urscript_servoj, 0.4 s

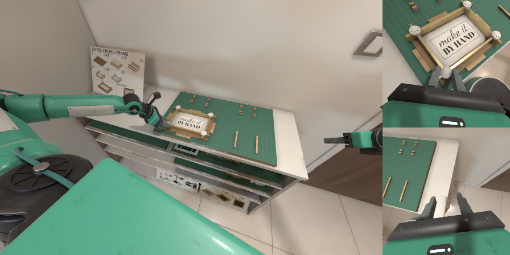R joints 64 59 -58 108 -108 68 14, 655 -285 965, 50 29 -82, 51 -86 0, 52. L joints 66 89 -87 121 -100 35 -3, 505 396 859, 50 -35 -79, -58 -81 0, 29. Torso joints 587. Base. Camera 123 39 1377, 59 33 -74, 48 -88 0
servoj([1.1235, 1.0267, -1.0200, 1.8769, -1.8889, 1.1909, 0.2447]) # right
rq_move(135) # right
servoj([1.1586, 1.5541, -1.5131, 2.1165, -1.7429, 0.6152, -0.0463]) # left
rq_move(189) # left
set_torso([0.587])
set_base([0.000, 0.000, 0.0000])

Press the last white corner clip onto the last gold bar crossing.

servoj([1.1231, 1.0259, -1.0205, 1.8758, -1.8891, 1.1906, 0.2441]) # right
servoj([1.1545, 1.5522, -1.5156, 2.1144, -1.7483, 0.6077, -0.0445]) # left
rq_move(117) # left
set_base([0.000, 0.000, 0.0001])
